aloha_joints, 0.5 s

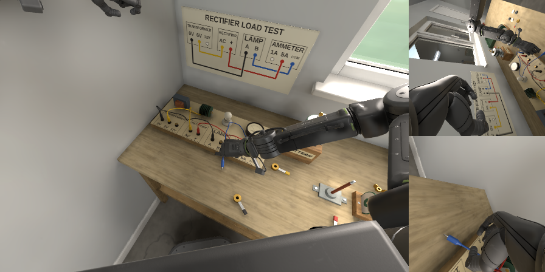R joints 91 51 -135 117 11 -18 40, 436 -148 90, 33 -6 -94, 23 97 2, 13, tips 14 21 90, 14 58 92, 6 36 62, -9 34 55, -18 33 50. L joints 135 34 -129 80 -13 46 81, 604 97 520, 57 -21 -79, 22 97 -10, 13, tips 14 -21 90, 14 -58 91, 5 -36 62, -8 -34 56, -18 -33 50. Torso joints 812. Base. Camera 127 -11 672, 58 -9 -81, -15 -99 0
[2.361, 0.593, -2.250, 1.388, -0.226, 0.804, 1.419, 0.17, 0.014, -0.021, 0.090, 0.014, -0.058, 0.091, 0.005, -0.036, 0.062, -0.008, -0.034, 0.056, -0.018, -0.033, 0.050, 1.581, 0.893, -2.365, 2.039, 0.186, -0.306, 0.699, 0.17, 0.014, 0.021, 0.090, 0.014, 0.058, 0.092, 0.006, 0.036, 0.062, -0.009, 0.034, 0.055, -0.018, 0.033, 0.050, 0.812, 0.000, 0.000, 0.000]

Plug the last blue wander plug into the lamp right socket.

[2.362, 0.596, -2.250, 1.391, -0.226, 0.803, 1.419, 0.17, 0.014, -0.021, 0.090, 0.014, -0.058, 0.091, 0.005, -0.036, 0.062, -0.008, -0.034, 0.056, -0.017, -0.033, 0.050, 1.571, 0.744, -2.421, 1.877, 0.324, -0.172, 0.718, 0.17, 0.014, 0.021, 0.090, 0.014, 0.058, 0.092, 0.006, 0.036, 0.062, -0.009, 0.034, 0.055, -0.018, 0.033, 0.049, 0.812, 0.000, 0.000, 0.000]
